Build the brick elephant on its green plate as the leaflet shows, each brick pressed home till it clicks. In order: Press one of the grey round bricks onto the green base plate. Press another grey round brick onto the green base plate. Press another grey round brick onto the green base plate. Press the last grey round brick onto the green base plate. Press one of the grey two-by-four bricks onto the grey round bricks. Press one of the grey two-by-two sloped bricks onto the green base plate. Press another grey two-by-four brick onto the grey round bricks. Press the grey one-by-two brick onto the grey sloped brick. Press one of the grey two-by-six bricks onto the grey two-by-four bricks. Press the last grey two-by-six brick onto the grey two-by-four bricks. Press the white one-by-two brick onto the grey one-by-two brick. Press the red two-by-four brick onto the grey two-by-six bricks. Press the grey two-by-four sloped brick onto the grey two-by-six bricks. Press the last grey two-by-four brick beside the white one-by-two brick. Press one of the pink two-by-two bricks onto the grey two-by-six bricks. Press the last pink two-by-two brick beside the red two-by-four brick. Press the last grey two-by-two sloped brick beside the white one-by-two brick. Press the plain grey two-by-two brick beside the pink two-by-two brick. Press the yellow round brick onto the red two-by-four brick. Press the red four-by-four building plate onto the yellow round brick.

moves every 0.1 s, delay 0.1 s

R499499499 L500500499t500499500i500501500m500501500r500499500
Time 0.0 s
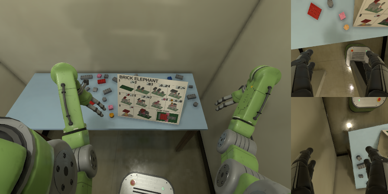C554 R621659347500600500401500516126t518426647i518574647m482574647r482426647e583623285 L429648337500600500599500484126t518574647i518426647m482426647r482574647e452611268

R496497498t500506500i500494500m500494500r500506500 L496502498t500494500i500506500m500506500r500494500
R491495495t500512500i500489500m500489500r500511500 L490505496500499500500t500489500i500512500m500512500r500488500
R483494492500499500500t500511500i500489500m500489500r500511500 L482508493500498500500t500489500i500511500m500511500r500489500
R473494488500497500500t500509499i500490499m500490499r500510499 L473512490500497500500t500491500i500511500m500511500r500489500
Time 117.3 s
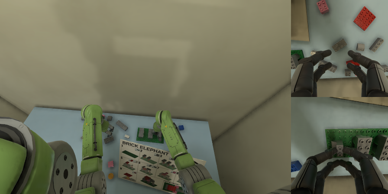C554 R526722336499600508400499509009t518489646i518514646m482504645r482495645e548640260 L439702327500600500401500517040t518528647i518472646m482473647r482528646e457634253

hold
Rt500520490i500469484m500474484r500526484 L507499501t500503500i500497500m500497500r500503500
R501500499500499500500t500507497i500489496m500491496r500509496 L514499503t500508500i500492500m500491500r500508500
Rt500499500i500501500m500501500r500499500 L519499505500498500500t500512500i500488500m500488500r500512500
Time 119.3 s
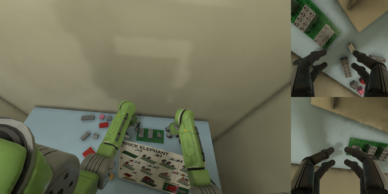C554 R549701324498600506401499489024t518480646i518520646m482520646r482481646e553639243 L477713339499600499420499440064t518540647i518460646m482460647r482540646e459633267

R545500476497490498500
R545500476498490498500
R545501476498491499500
R545500476498491499500
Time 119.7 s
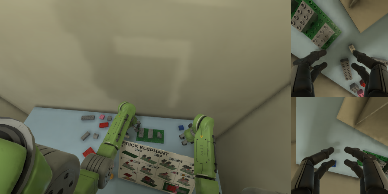C554 R568701314499600503403500474024t518480646i518520646m482520646r482481646e554638237 L477715339500600500420500440064t518540647i518460646m482460647r482540646e459634267

R543500476498490499500
R537500479498492498500
R530500483499494498500
R522500488499496499500
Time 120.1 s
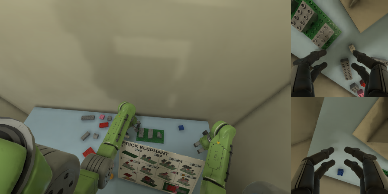C554 R587701305499600501408499462024t518480646i518520646m482520646r482481646e552636236 L477715340500600500420500440064t518540647i518460646m482460647r482540646e459634267

R515500491
R507500495
R502500498
hold
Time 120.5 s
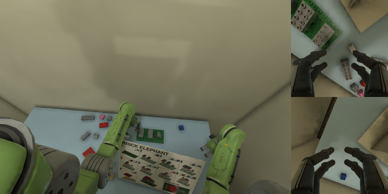C554 R594701302499600500409499458024t518480646i518520646m482520646r482481646e552636236 L477715340500600500420500440064t518540647i518460646m482460647r482540646e459634267

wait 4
R499500499
hold
hold
hold
B501504500
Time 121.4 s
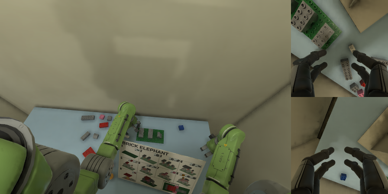C554 R593701302500600500409500458024t518480646i518520646m482520646r482481646e553636236 L477715340500600500420500440064t518540647i518460646m482460647r482540646e459634267

B501515500
B502529500
B503541499
B504548499
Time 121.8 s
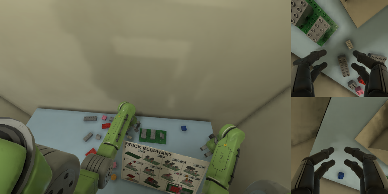C554 R591702302499600500409499458024t518480646i518520646m482520646r482481646e551636237 L475714340499600500420499440064t518540647i518460646m482460647r482540646e458634267

B503551500
R499499500 B503547500
B503537499
B502524499
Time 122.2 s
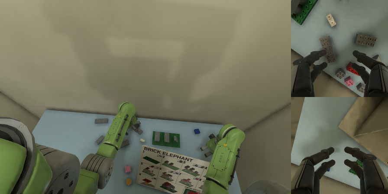C554 R595701301500600500409500458024t518480646i518520646m482520646r482481646e558636235 L479715339500600500420500440064t518540647i518460646m482460647r482540646e464634266

hold
hold
hold
hold
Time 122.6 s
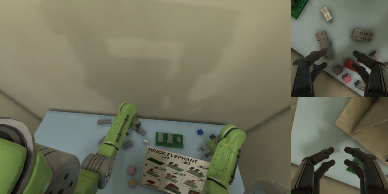C554 R594701301500600500409500458024t518480646i518520646m482520646r482481646e553636236 L478715339500600500420500440064t518540647i518460646m482460647r482540646e460634267

hold
hold
hold
hold
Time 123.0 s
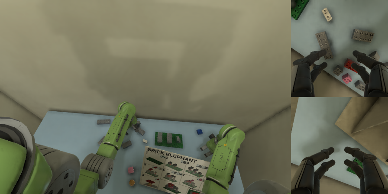C554 R594701302500600500409500458024t518480646i518520646m482520646r482481646e553636236 L477715340500600500420500440064t518540647i518460646m482460647r482540646e460634267

hold
L502499499
L506499500
L510499502
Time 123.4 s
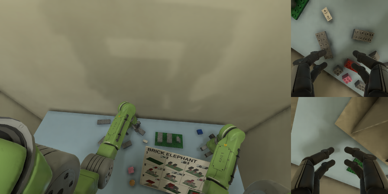C554 R593701302500600500409500458024t518480646i518520646m482520646r482481646e552636236 L477715340500600500420500440064t518540647i518460646m482460647r482540646e459634267

L512500503500498500500
L511500502500495500500
L511500502500492500500
L512500502500490500500
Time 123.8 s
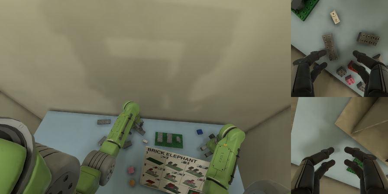C554 R594701302500600500409500458024t518480646i518520646m482520646r482481646e553636236 L483715341499600500423499436064t518540647i518460646m482460647r482540646e461633269

L512501502500488499500
L512501503501487499500
L509503502501490500500
L507504501500493500500
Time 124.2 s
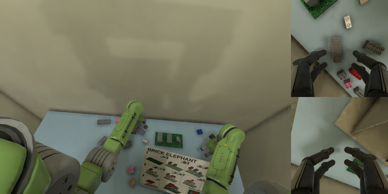C554 R593701302500600500409500458024t518480646i518520646m482520646r482481646e552636236 L488716343500600500436500423064t518540647i518460646m482460647r482540646e462633272

L505507501
L504508501
L502505500
L500502499
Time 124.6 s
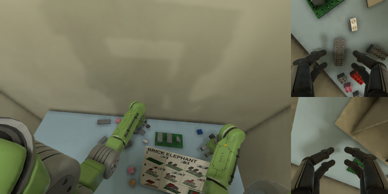C554 R593701302500600500409500458024t518480646i518520646m482520646r482481646e553636236 L490719343500600500439499421064t518540647i518460646m482460647r482540646e464633274

hold
hold
L499505499501499500500t500497500i500503500m500503500r500497500
L499512499t500495500i500505500m500505500r500495500
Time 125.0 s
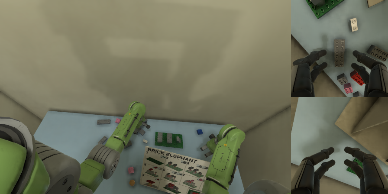C554 R593701302500600500409500458024t518480646i518520646m482520646r482481646e552636236 L490719343500600500439500421064t518540647i518460646m482460647r482540646e464633274

L499517500t500495500m500505500
L500518500500500499500t500495500i500505500m500505500r500495500
L499513499t500495500i500505500m500505500r500495500
L499507499t500495500i500505500m500505500r500495500
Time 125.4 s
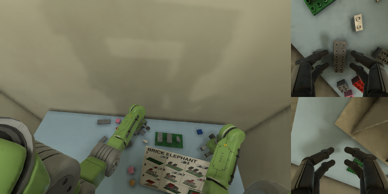C554 R593701302500600500409500458024t518480646i518520646m482520646r482481646e552636236 L490727343500600500440500420052t518534647i518466646m482466647r482535646e465634276

Lt500495500i500505500m500505500r500495500
Lt500494500i500505500m500505500r500496500
Lt500494500i500505500m500505500r500496500
Lt500494500i500505500m500505500r500496500
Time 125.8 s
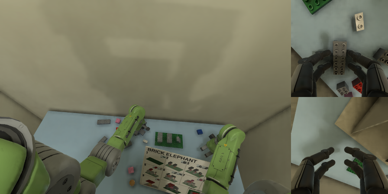C554 R593701302500600500409500458024t518480646i518520646m482520646r482481646e552636236 L490728343500600500440500420039t518527647i518472646m482472647r482529646e465635277

Lt500494500i500505500m500505500r500496500
Lt500494500i500505500m500505500r500496500
Lt500494500i500505500m500505500r500496500
Lt500500499i500499500m500501500r500496501
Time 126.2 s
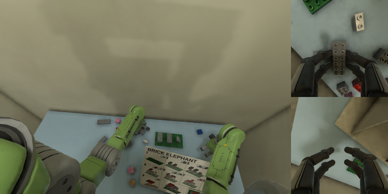C554 R593701302500600500409500458024t518480646i518520646m482520646r482481646e552636236 L490728343500600500440501420029t518521647i518476647m482477647r482524646e465635277

L500494499r500496500
L501487498t500500499r500495500
L504479497500499500500t500492498i500510498m500510497r500493498
L508473495500496500500t500482494i500525491m500525490r500478491
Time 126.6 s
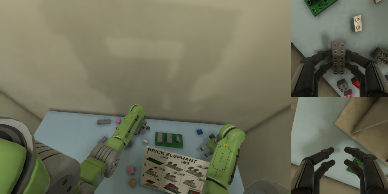C554 R593701301500600500409500458024t518480646i518520646m482520646r482481646e552636236 L490724343500600500440501420031t518521646i518475647m482476647r482521647e464634275

L515470492500492500500t500474488i500537483m500538481r500466482
L523472488500488500500t500472487i500538481m500539480r500463480
L532479484499486500500
L538486481499485500500t500473487r500464481
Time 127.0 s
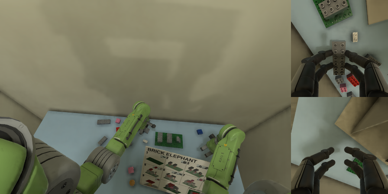C554 R593701302500600500409500458024t518480646i518520646m482520646r482481646e553636236 L499712339500600501452501412025t518518646i518477646m482479646r482520646e465632272

L541493480499484500500
L543497479500484500500
L543499479500484499500
L541499479500484499500
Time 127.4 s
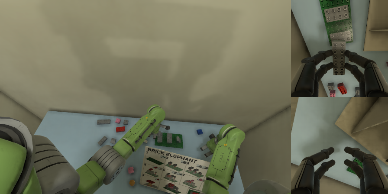C554 R593701302500600500409500458024t518480646i518520646m482520646r482481646e552636236 L517709331499600501474501403025t518518646i518477646m482479646r482520646e469629271

L536498482500487499500
L529499485500490499500
L520500489
L513500493
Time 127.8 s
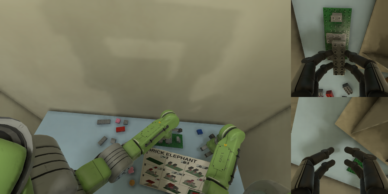C554 R593701302500600500409500458024t518480646i518520646m482520646r482481646e552636236 L532709324500600501492501400025t518518646i518477646m482479646r482520646e476627273

L506500496499500499500
hold
hold
hold
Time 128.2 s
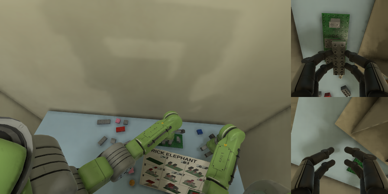C554 R593701302500600500409500458024t518480646i518520646m482520646r482481646e552636236 L535710322500600500492500400025t518518646i518477646m482479646r482520646e478627273

L498501500500503499500
L498504500500505499500
L498508500
L499510500
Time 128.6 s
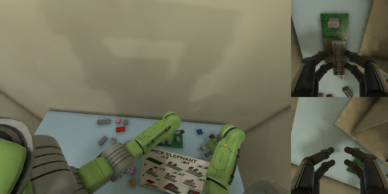C554 R593701302500600500409500458024t518480646i518520646m482520646r482481646e552636236 L534711323501600500488500401025t518518646i518477646m482479646r482520646e478627273

L499510499
L500508499
L499506499
L499503499
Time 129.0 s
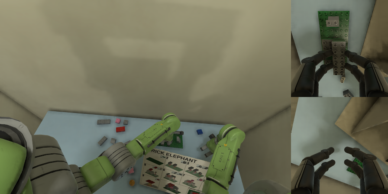C554 R593701302500600500409500458024t518480646i518520646m482520646r482481646e552636236 L534715323501600500488500401025t518518646i518477646m482479646r482520646e478628274

L499501499
hold
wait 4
L499500499500501500500
L500501499
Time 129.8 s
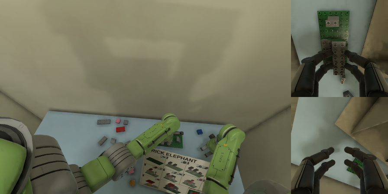C554 R593701302500600500409500458024t518480646i518520646m482520646r482481646e552636236 L534716323501600500487500401025t518518646i518477646m482479646r482520646e478629274

hold
L499503499
L498506498
L497509498
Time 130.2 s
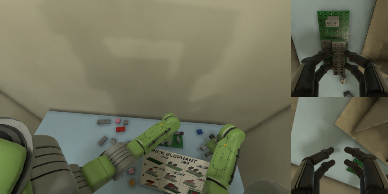C554 R593701302500600500409500458024t518480646i518520646m482520646r482481646e552636236 L534716323501600500487500401025t518518646i518477646m482479646r482520646e479629274

L496513497
L495517496
L495518496
L494518496
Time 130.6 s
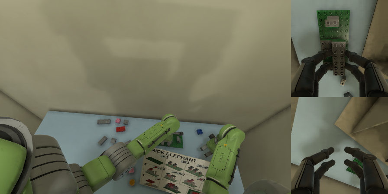C554 R594701302500600500409500458024t518480646i518520646m482520646r482481646e553636237 L535717324502600501487501401025t518518646i518477646m482479646r482519645e479629275

L495517496
L496512497
L497506498
L498503499
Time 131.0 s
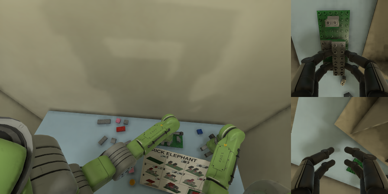C554 R594701302500600500409500458024t518480646i518520646m482520646r482481646e553636238 L535717324502600501487502401025t518518646i518477646m482478646r482519645e479629275

L499500499
hold
L499500499
hold
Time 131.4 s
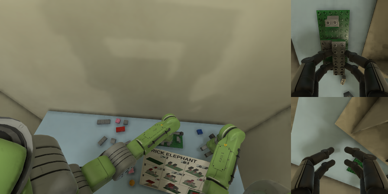C554 R593701302500600500409500458024t518480646i518520646m482520646r482481646e552636236 L534717323501600500487500401025t518518646i518477646m482479646r482519646e479629274

hold
L499500499500499500500t500486495i500521493m500521493r500481493
Lt500499500i500501500m500501500r500499500
Lt500501500i500499500m500499500r500501500
L499499499t500501500i500499500m500499500r500501500
L499498499500501500500t500501500i500499500m500499500r500501500
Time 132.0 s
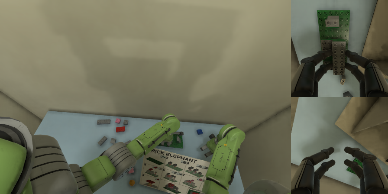C554 R593701302500600500409500458024t518480646i518520646m482520646r482481646e552636236 L534717323501600500488501401029t518520647i518475647m482476647r482521646e479629274

L498496500t500502500i500498500m500499500r500502500
L496491501t500510500i500492500m500492500r500509500
L492487502t500515500i500487500m500487500r500514500
L482485505500503500500t500518500i500484500m500483500r500517500
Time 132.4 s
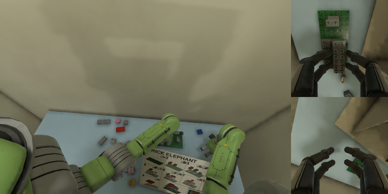C554 R593701302500600500409500458024t518480646i518520646m482520646r482481646e552636236 L533715323501600500487500401037t518524647i518472647m482474647r482525646e478628274

L472484509500506500500t500517500i500482500m500482500r500518500
L462487513501511500500t500517500i500482500m500482500r500519500e479503491
L455489516501516501500t500517500i500482500m500482500r500519500e478504490
L452492516501518501500t500517500i500482500m500482500r500518500e481503491
